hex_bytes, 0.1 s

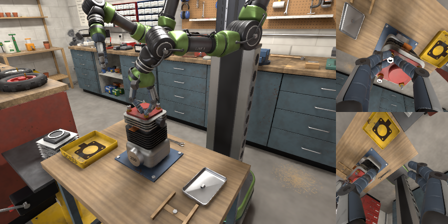R -282 164 833, 0 100 0, -28 0 96, 70, tips 0 -45 145, 12 43 147, -12 43 146. L -94 291 623, 1 100 -2, -97 1 24, 4, tips 0 11 145, 12 -10 146, -12 -11 146. Base. Camera 549, -2 44 90, 100 4 0

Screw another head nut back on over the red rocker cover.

80080080080080080070F8008008008008008008008008007F57FF8017EC80AAA5FFF8007E37F48008107F68008107FA800800800
